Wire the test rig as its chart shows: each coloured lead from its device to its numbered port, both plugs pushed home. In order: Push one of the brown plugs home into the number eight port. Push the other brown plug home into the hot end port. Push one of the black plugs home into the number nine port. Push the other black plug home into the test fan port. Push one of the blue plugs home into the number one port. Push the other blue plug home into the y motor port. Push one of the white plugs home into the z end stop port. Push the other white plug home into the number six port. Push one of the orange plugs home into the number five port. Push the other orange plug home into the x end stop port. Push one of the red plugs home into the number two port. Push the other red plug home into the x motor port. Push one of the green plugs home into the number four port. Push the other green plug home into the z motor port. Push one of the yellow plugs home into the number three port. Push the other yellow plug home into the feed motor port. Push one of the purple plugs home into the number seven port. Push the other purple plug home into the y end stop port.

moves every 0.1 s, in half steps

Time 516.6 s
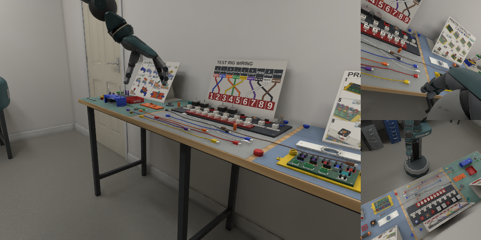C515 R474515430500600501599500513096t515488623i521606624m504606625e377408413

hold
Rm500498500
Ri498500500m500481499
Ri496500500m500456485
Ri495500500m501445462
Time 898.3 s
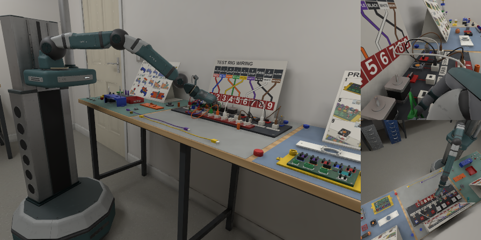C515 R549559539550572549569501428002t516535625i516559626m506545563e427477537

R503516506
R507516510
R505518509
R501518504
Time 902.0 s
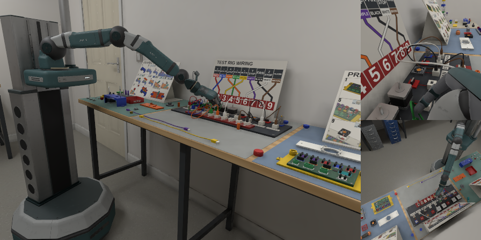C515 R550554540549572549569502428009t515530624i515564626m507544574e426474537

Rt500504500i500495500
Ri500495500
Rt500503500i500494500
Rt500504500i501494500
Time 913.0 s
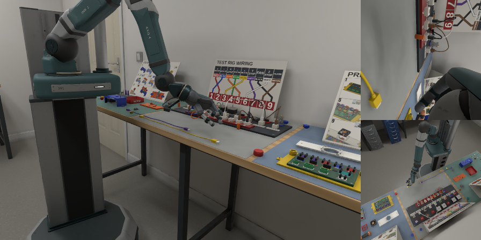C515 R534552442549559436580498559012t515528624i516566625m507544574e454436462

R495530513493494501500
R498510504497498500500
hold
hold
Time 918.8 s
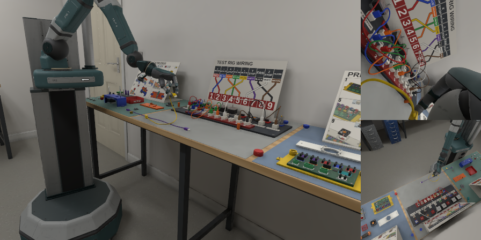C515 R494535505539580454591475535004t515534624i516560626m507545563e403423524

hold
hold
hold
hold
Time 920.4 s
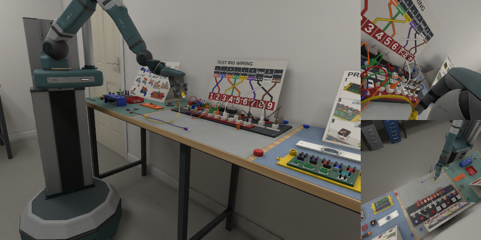C515 R505536511535593486593464495004t515534624i516560626m507545563e407427526

R531498510533520497500
R528500510533520497500
R529500511533520497500
R531500510533520497500
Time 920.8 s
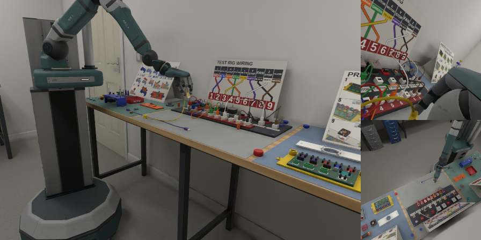C515 R512536514535593503591467474004t515534624i516560626m507545563e409430526

R531498510533520497500
R531500510534522496500t502509498i501491497
R529502511534522496500t502508498
R529502511533520497500t501508498i501492497
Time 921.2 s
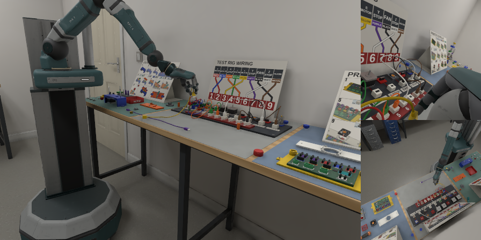C515 R518536517539590520584474453004t516534624i516560626m507545563e412433526

R528504510533520497500
R529508508533522497500
R529518508534522499500t501509498i501491498
R531528510531522498500t501508498i501492498
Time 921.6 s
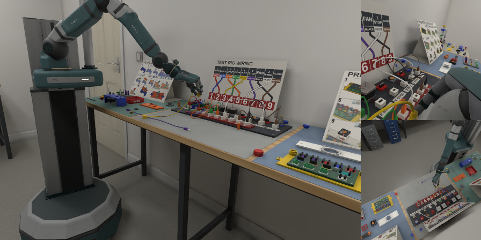C515 R525537520544583534576486436004t515534624i516560626m507545563e416437526

R528540510530520497500t501509498i501491498
R525550509528518498500i502490497
R520552506523516498500t500507498i501491497
R514546506516512499500
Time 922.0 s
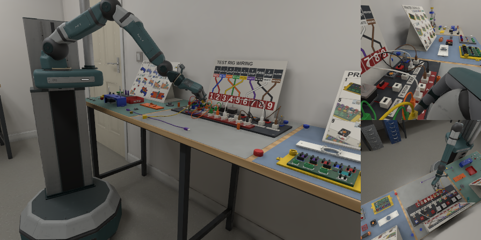C515 R530546522549575544567500426004t515534624i516560626m507545563e422446526

R506528503510506499500t500508498i501490497
R503510500
R500500497500500500500
R499500499
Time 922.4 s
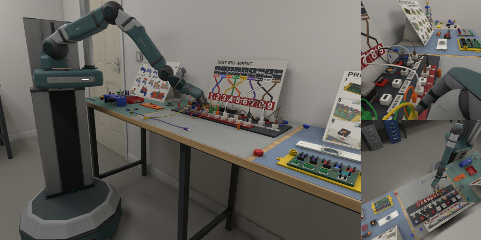C515 R531550523551573546565503424004t515534625i515560626m507545563e424449526

hold
hold
hold
R504504507498496507500
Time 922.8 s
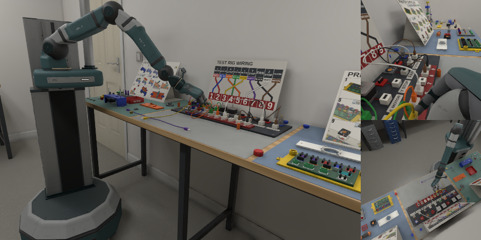C515 R531550523550573546565503424004t515534625i515560626m507545563e424449526

R508510514497494514500
R509522519498494513500
R506528516498496507500
R508522517498496504500
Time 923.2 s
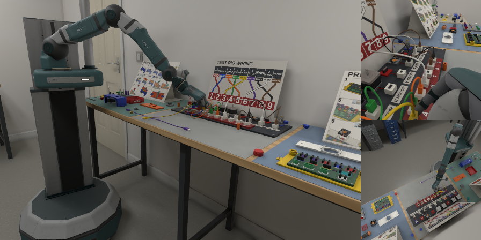C515 R532555526543578546567507427004t515534625i515560626m507545563e425452528

R511508517499496501500
hold
R501498504
hold
hold
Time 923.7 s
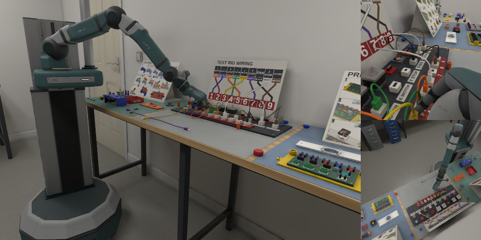C515 R533555528542578547569506428004t515534625i515560626m507545563e426454529

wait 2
R500500500
R501500501500500503500
R501504501
R500506500500500503500
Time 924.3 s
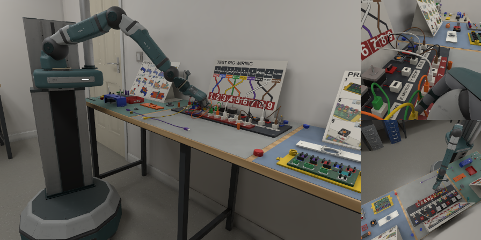C515 R534556529541579547569507428004t515534625i515560626m507545563e426454529

R500510500
R499510501
Rt501509497i502490497
Rt501511496i502488496
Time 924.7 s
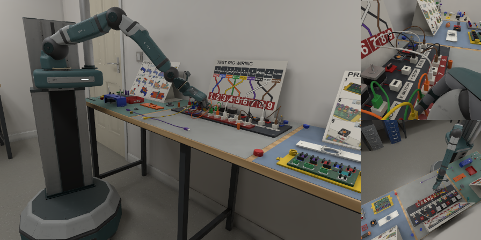C515 R534557529541579547569508428004t515534624i516560626m507545563e426455529

Rt501513496i502486495
Rt501514496i502484495
R497506500t502519493i503480492
R497510500t504529487i506470486m500500501
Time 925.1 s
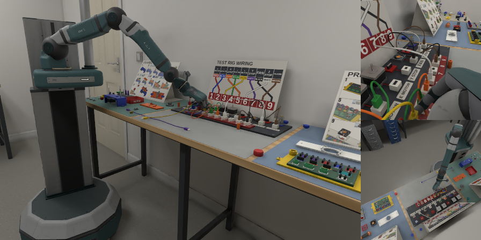C515 R534557529541579547569507428003t515535624i515560626m507545563e426455529

R496512498t504533484i507466482
R496514498t504533484m499500500
R496516501
R500516503m500500499
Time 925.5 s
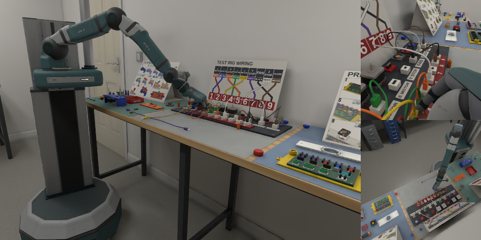C515 R533557528541578547569507428002t516536624i516560626m506545563e427455528

R504518507
R503518506500498503500
R498520504
R494520500
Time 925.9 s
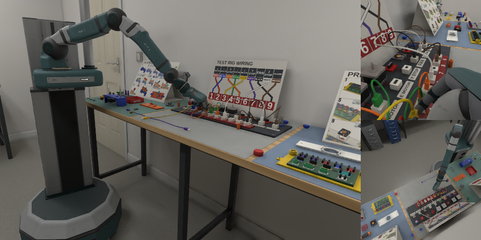C515 R534558529541579547569507428002t516536624i516560626m507545563e427456529

R492520497
R493522498
R496522501501500501500
R498522504
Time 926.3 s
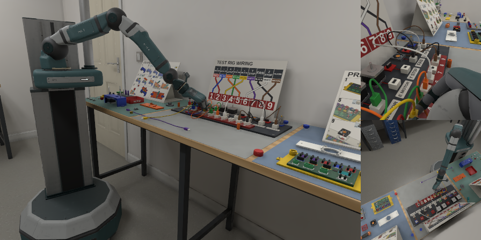C515 R533558528542578546569506428002t517536624i516560626m507545563e427456528

R503524506
R503524506
R498526504
R497520503
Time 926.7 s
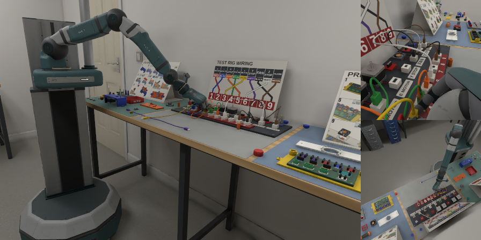C515 R533559529542578547569507428002t517536624i516560626m507545563e427457529

R496522501
hold
R497520503
R499512501
R501506501
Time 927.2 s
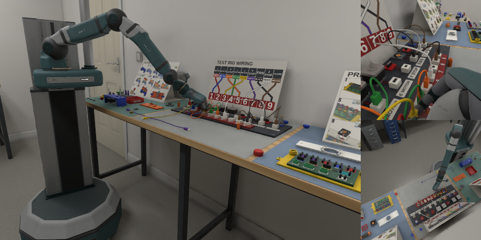C515 R533559529541578547569507428002t517536624i516560626m507545563e427456529

R501506501
hold
hold
R500502503t503530486i506469484m500500501
R500500503t501515494i503483493m500500502
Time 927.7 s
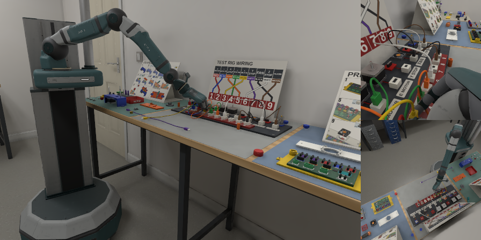C515 R534558529541579547569507428002t516536624i516560626m507545563e427456529

Rt500498500i500500499m500499506
R499500501t499492501i499506500m499499510
Rt499492501i499506500
R499496499t499492501i499505500
